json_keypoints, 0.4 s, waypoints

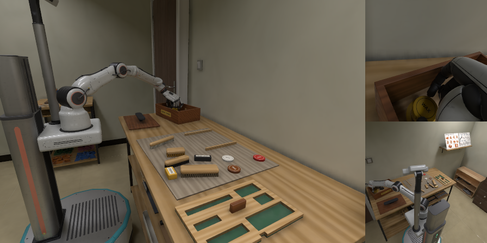R 830 379 50, 18 21 -96, 76 -65 0, 29, tips 23 32 156, 23 100 157, 9 64 89, -15 61 80, -31 60 72. Base. Camera 197 -1178 440, 40 87 -29, 91 -41 1
{"arm": {"points": [808.0, 353.9, 164.9, 811.2, 395.1, 49.7, 848.2, 363.5, 49.7], "thumb": [23.5, 32.1, 155.5], "index": [23.4, 99.9, 156.6], "middle": [8.8, 64.1, 89.0], "ring": [-14.7, 61.2, 79.6], "little": [-31.2, 59.7, 72.4]}, "base": [0.0, 0.0, 0.000]}

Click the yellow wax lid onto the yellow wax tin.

{"arm": {"points": [807.3, 351.8, 164.5, 816.3, 388.1, 49.2, 841.7, 366.2, 49.2], "thumb": [23.9, 44.0, 151.9], "index": [25.3, 88.0, 151.7], "middle": [8.9, 64.1, 88.9], "ring": [-15.1, 61.7, 79.2], "little": [-30.1, 58.7, 72.9]}, "base": [0.1, -0.6, 0.000]}
